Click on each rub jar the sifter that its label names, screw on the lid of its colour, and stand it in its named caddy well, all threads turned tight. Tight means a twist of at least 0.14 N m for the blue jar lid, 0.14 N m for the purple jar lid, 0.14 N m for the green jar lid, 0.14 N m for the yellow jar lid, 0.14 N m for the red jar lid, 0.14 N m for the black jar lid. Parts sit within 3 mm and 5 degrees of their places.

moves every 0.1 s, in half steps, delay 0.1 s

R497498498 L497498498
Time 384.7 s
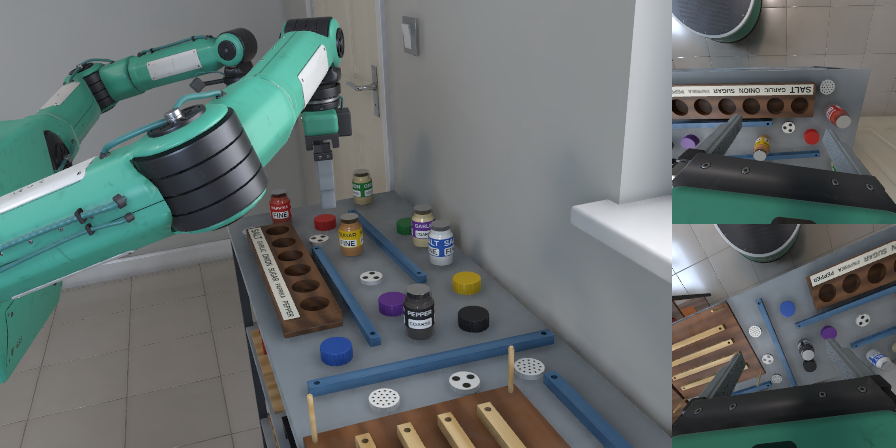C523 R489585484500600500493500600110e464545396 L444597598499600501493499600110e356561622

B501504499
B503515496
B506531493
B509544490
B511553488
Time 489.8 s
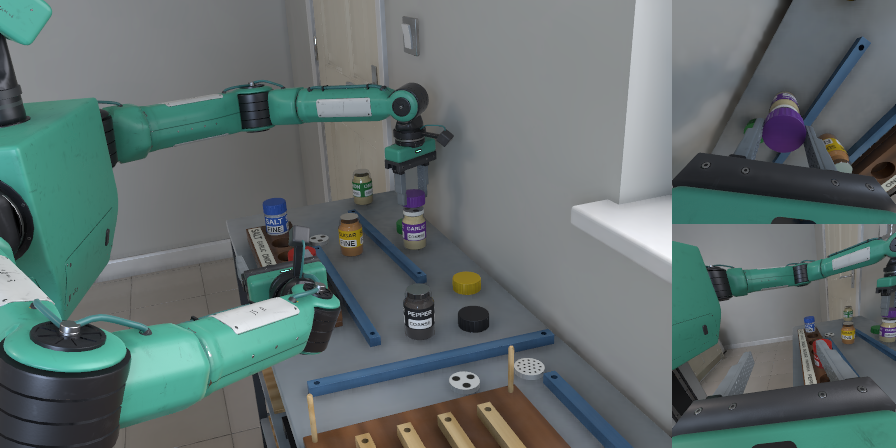C523 R463610487468500595595500532085e435579361 L529632597500600500421500439052e444581629

L486488524500532500500
L491496516500520500500
hold
hold
hold
L501502491
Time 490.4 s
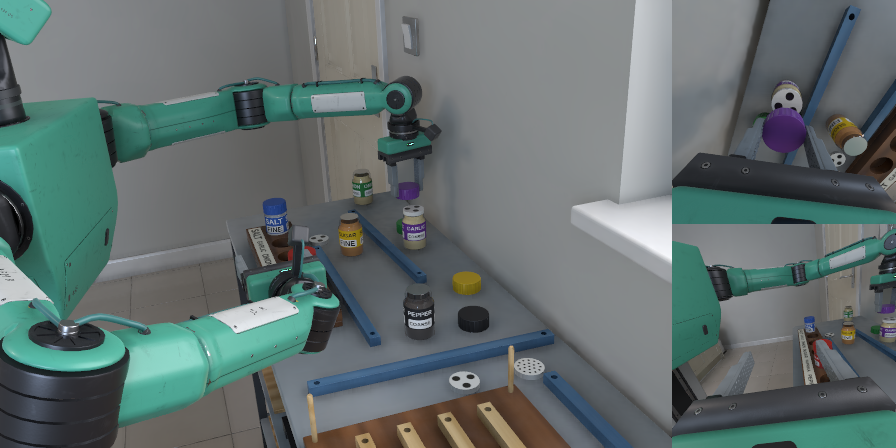C523 R463610487468500595595500532085e435579361 L527630601500600500411500454052e441580633

L505508482
L510514475
L511518476
L507516483
L501512491
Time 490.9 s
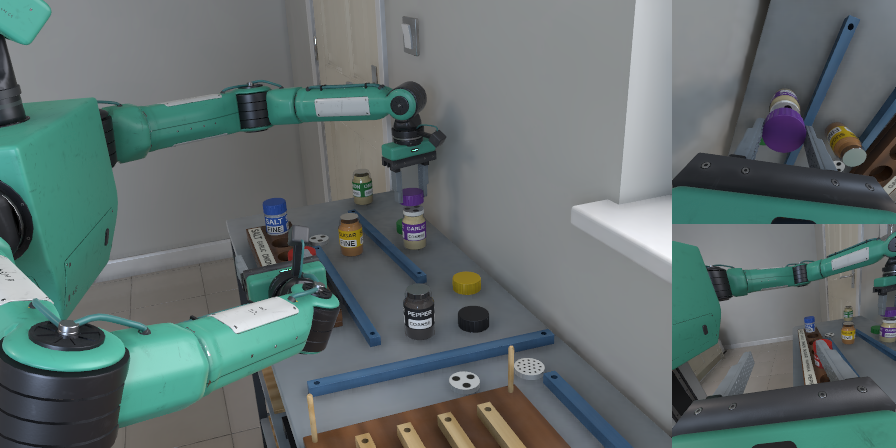C523 R463610487468500595595500532085e435579361 L530633597500600500411500454052e443582630

L498508499500490500500e503500495
L497510501500478500500e502496497
L497510501500468500500e503506495
L497512501500466500500e503510495
L498508499500478500500
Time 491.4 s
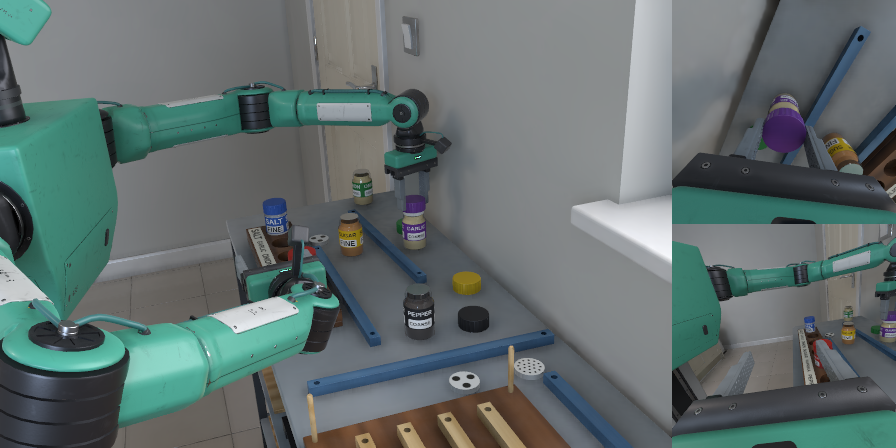C523 R463610487468500595595500532085e435579361 L530636596500600500418500442052e444582629

L498502499501492498500
hold
hold
hold
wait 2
L499498502
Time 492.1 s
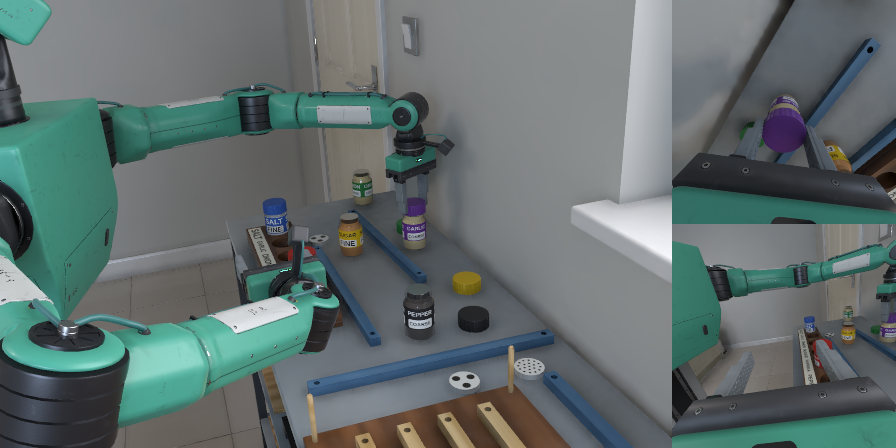C523 R463610487468500595595500532085e435579361 L530638596500600500424500435052e444583629

hold
hold
hold
L497506501
L497514501500502500500
L498516499500512500500
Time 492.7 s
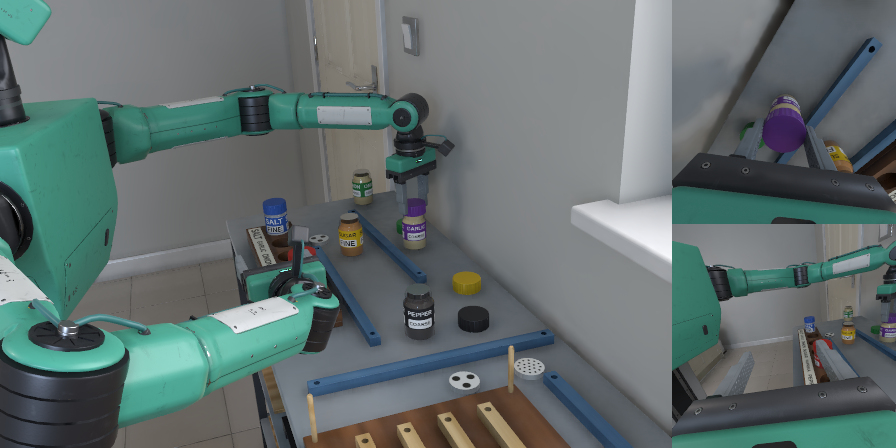C523 R463610487468500595595500532085e435579361 L530639596500600500424500435052e444583629

L498516499500530500500
L498508499500564500500
L497508501500596500500
L497508501500612500500e501500498
L497508501502614501500e501494498
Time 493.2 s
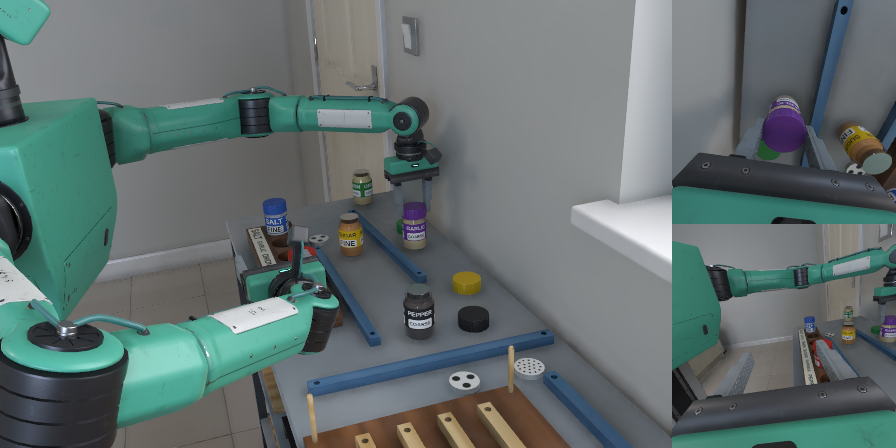C523 R463610487468500595595500532085e435579361 L530640596500600500402500482052e444584629

L496508502502614501500e505498496
L496508502502616501500e501502498
L496508502502616501500e502506497
L496508502502614501500e502502497
L496508502502614501500e506500495
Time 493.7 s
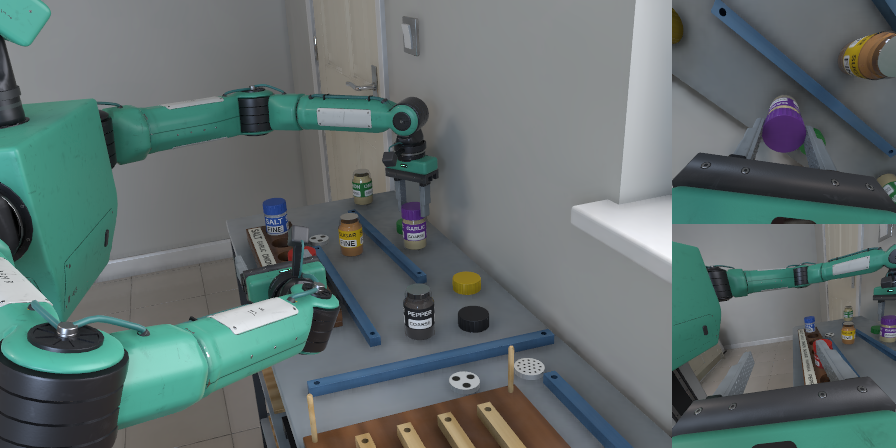C523 R463610487468500595595500532085e435579361 L530640596501600500434501575052e444583629

L496508502503616502500e503500495
L496508502503616502500e503502495
L498508503503614502500e505504493
L498508503503614502500e505502493
L498508503504614501500e503502495
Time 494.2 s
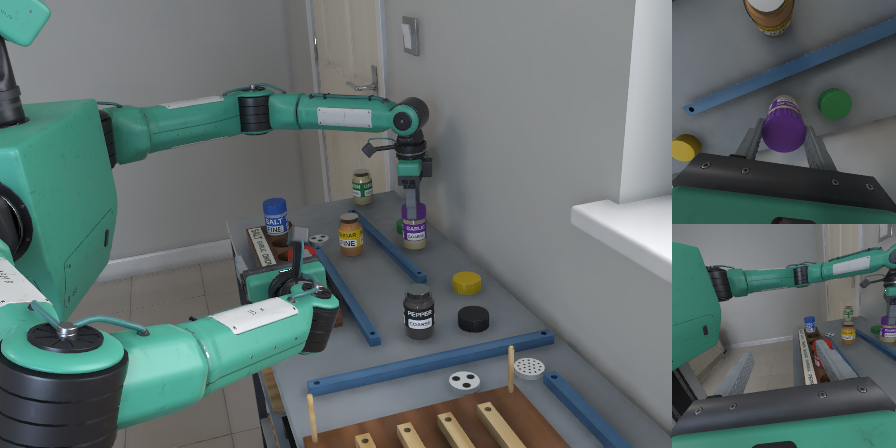C523 R463610487468500595595500532085e435579361 L530640596500600499531501595052e444583629

L496508502504614501500e503504495
L498510503504616501500e503502495
L498510503503616499500e502502497
L498510503503612499500e501500498
L498510503503596499500
